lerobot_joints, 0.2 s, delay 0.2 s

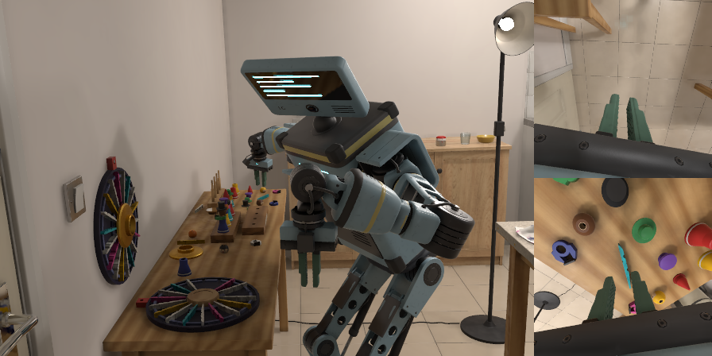R joints 124 129 -99 60 -98 77 -100, -49 -859 85, -9 -17 -98, 54 -83 9, 24. L joints 89 71 -39 103 86 -113 76, 456 463 213, 0 0 -100, -77 64 0, 13. Torso joints 371. Base. Camera 979 1383 678, -42 -88 -23, -90 44 -5
{"right_j1.pos": 124.3, "right_j2.pos": 129.0, "right_j3.pos": -99.0, "right_j4.pos": 60.4, "right_j5.pos": -98.4, "right_j6.pos": 77.0, "right_j7.pos": -99.7, "right_grip.pos": 22, "left_j1.pos": 89.4, "left_j2.pos": 71.4, "left_j3.pos": -38.7, "left_j4.pos": 102.7, "left_j5.pos": 85.5, "left_j6.pos": -113.5, "left_j7.pos": 76.2, "left_grip.pos": 12, "t1.pos": 371.5, "forward.pos": 0.0, "left.pos": 0.0, "turn_left.pos": 0.0}

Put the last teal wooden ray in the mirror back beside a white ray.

{"right_j1.pos": 128.1, "right_j2.pos": 126.9, "right_j3.pos": -104.4, "right_j4.pos": 55.5, "right_j5.pos": -98.7, "right_j6.pos": 73.5, "right_j7.pos": -101.4, "right_grip.pos": 22, "left_j1.pos": 89.2, "left_j2.pos": 71.5, "left_j3.pos": -38.8, "left_j4.pos": 102.8, "left_j5.pos": 85.4, "left_j6.pos": -113.3, "left_j7.pos": 76.2, "left_grip.pos": 12, "t1.pos": 372.7, "forward.pos": -0.2, "left.pos": -0.1, "turn_left.pos": 0.0}
